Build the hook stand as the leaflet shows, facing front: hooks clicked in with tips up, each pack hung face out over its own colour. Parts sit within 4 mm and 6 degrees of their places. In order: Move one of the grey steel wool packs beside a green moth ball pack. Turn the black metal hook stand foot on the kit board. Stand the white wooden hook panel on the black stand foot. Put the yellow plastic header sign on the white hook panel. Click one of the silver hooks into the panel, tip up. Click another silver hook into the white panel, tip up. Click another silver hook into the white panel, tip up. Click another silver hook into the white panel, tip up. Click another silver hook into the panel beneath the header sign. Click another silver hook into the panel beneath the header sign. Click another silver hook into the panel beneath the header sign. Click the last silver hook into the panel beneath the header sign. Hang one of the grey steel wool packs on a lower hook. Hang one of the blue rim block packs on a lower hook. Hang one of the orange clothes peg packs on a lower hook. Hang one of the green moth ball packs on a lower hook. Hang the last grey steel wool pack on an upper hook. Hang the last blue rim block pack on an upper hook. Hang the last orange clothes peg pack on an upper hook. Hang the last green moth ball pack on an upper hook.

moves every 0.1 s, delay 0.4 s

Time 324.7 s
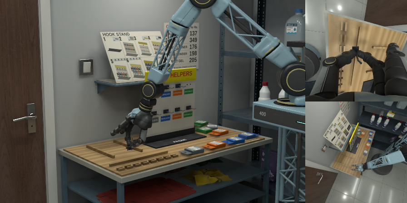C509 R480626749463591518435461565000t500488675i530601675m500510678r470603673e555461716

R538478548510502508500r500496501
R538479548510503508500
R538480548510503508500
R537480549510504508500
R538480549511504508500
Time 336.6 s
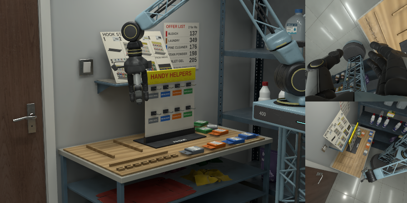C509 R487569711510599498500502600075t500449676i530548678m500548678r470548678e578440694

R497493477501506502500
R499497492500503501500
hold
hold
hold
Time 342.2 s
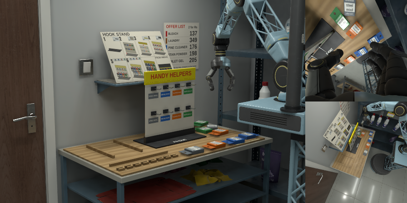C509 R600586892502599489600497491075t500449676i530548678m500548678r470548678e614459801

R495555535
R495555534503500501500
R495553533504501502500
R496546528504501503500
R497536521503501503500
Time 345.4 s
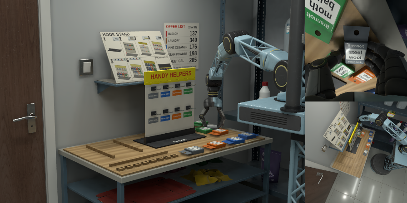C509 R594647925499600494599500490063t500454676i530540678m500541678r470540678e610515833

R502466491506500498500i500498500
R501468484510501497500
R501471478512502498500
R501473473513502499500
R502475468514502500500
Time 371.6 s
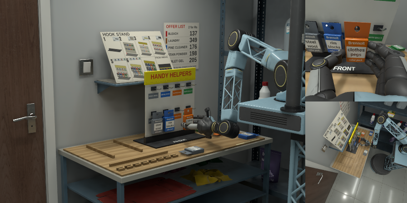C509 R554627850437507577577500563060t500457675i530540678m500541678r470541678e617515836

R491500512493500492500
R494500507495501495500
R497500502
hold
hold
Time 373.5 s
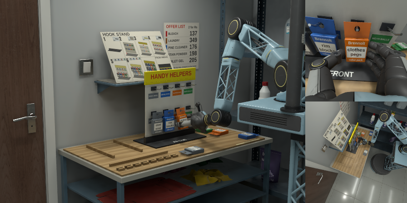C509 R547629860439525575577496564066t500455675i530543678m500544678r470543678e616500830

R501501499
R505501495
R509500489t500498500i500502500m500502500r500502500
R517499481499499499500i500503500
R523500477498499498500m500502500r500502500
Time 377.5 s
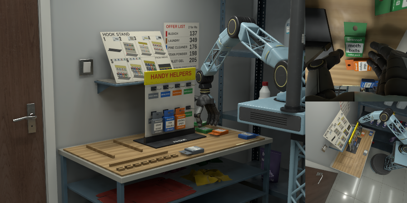C509 R582640907504600495578500563074t500451675i530548678m500548678r470548678e615497828

R498507498
R497514497t500502500i500498500m500498500r500498500
R498520497t500505500i500495500m500495500r500495500
R500517499501499500500
R501511499t500505500i500495500m500495500r500495500
Rt500505500i500495500m500495500r500495500
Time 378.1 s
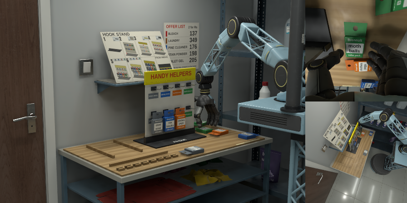C509 R581641906504600495578500563074t500451675i530548678m500548678r470548678e615497828

Rt500505500i500495500m500495500r500495500
Rt500501500i500499500m500499500r500499500
Rt500504500m500499500
hold
Rt500505500i500498500m500498500r500498500
R500493500500501500500
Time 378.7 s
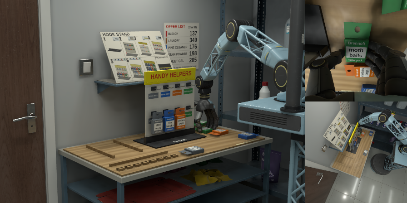C509 R581647906504600496577500563063t500456676i530542678m500542678r470542678e613501830

R500481500500502501500
R502472498502504505500
R507473495505508510500
R511478490509510514500
R512481487514511515500
R511481483517510514500
R511480481519509513500
R511481480520508510500
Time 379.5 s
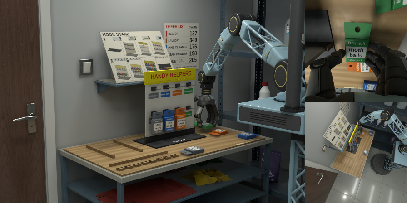C509 R581640905500600497580502560062t500456676i530542678m500542678r470542678e618492827

R511482479520507508500
R508483477520506505500
R508484477521505503500
R506485476522503500500e473483479
R504486474523501498500
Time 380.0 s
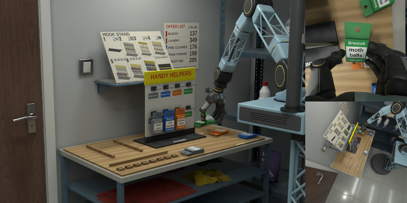C509 R586630899479594526588507547062t500456676i530542678m500542678r470542678e633470817

R500488473523498496500
R497492472522497496500
R494497474522495498500
R489501474520494502500
R485506475519493507500
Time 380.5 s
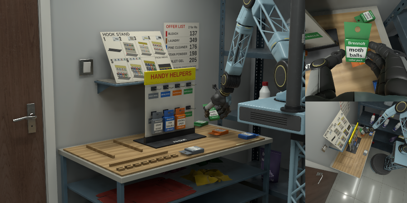C509 R591620886477575562591494541062t500456676i530542678m500542678r470542678e627460807

R481509478517491512500
R480513481516490515500
R479515486515490517500e492563538
R478517488514490518500
R476518490512489518500
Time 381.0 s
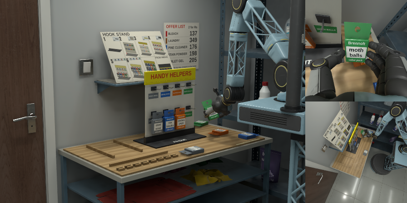C509 R587617873471549582588479543062t500456676i530542678m500542678r470542678e615468810

R478518492509489517500
R480517495504488514500
R484513498501490509500
hold
R498503500500498502500
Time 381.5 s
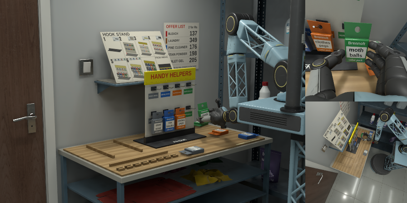C509 R576623866448518584584491554062t500456676i530542678m500542678r470542678e612496827

hold
R500501500500500500500
hold
hold
R494498508500500498500
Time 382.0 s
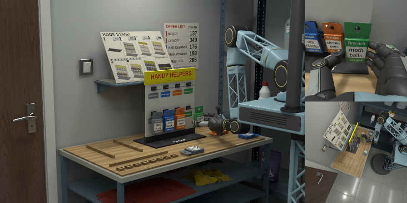C509 R570627864437507577577500563062t500456676i530542678m500542678r470542678e612508832

R488497515499500495500
R487497517497499492500
R491500514494499490500
R493501513493499491500
R491500512493500493500
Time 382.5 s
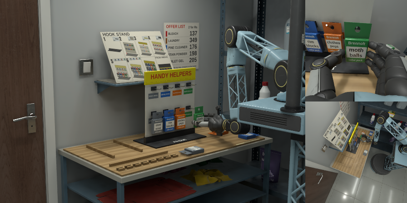C509 R569628865437508577578500563062t500456676i530542678m500542678r470542678e612508832

R494500507495500495500
hold
R500500500
hold
hold
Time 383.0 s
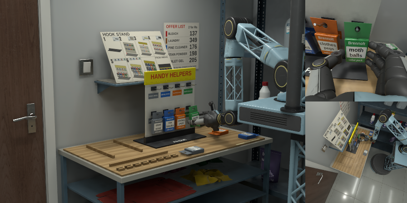C509 R564628872438522575576495565062t500456676i530542678m500542678r470542678e610497827

hold
R501500500
R501502499t500503500r500498500e496502500
Rt500501500i500499500m500499500r500499500
Rt500499500i500501500m500501500r500501500
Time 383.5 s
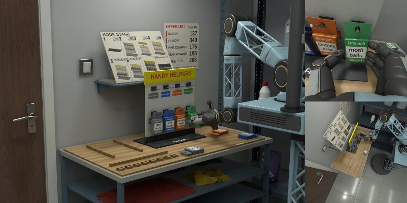C509 R563628873438525575576495565062t500456676i530542678m500542678r470542678e610495825

hold
Rt500499500i500501500m500501500r500501500
Rt500499500i500502500m500502500r500502500
Rt500497500i500504500m500504500r500504500
Rt500497500
Ri500502500m500502500r500502500
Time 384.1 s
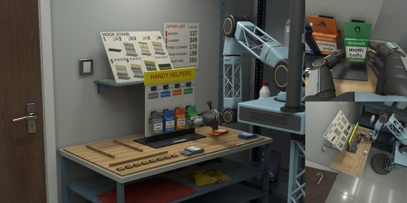C509 R564628873438525575576495565065t500455676i530543678m500543678r470543678e609495825

hold
hold
hold
R501500499
R503500496
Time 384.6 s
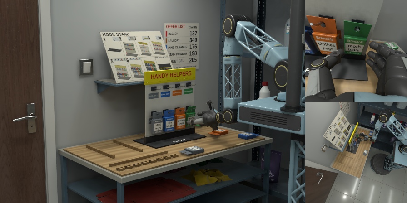C509 R564628873438525575576495565071t500452676i530546678m500546678r470546678e609495825

R507500492
R514500483
R520500475499500499500t500498500i500501500m500502500r500502500
R522500471496498494500i500502500
R520499472493496488500
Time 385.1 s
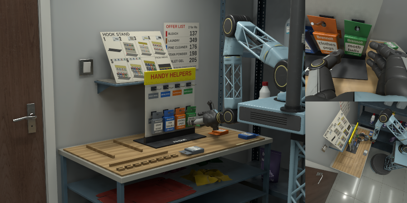C509 R564628872438525575576495565071t500452676i530546678m500546678r470546678e609495826

R515498473491493483500
R510499474490491480500e492454468
R506500474490489478500
R504501472490487477500
R502501470491485477500
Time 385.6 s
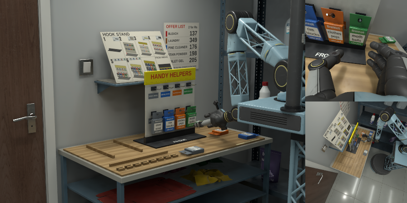C509 R574629859439536571573491568074t500451676i530548678m500548678r470547678e611490824

R499502468491484478500
R494503466492483478500
R490504464492481477500
R487504463493478477500
R485504463493477477500
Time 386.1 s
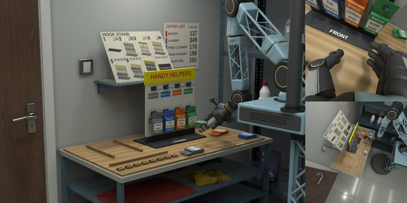C509 R576630846444564552554480582074t500450676i530548678m500548678r470548678e607469808

R482505463493476477500
R479506462494475476500
R478506464495473476500
R478506466496473477500
R478506470496474478500
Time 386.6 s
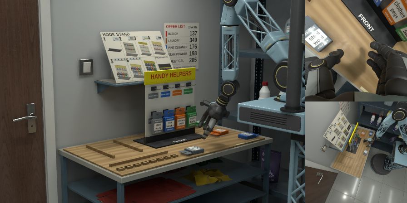C509 R572632828459587527515478596074t500450676i530548678m500548678r470548678e601457792

R478507471497475479500e497515517
R479510473498477483500
R480511475498480489500
R488508484498487494500
R495503493
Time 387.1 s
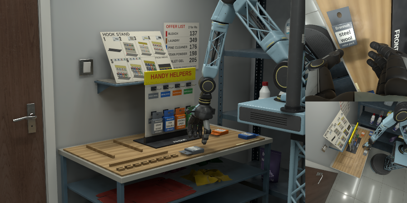C509 R563636810489599507465489593074t500450676i530548678m500548678r470548678e598456788

R500500500
hold
hold
hold
hold
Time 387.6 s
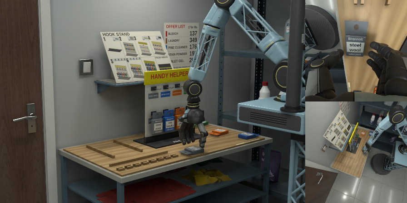C509 R556640800506600504440501580074t500450676i530548678m500548678r470548678e593462792

hold
hold
R500500500
hold
hold
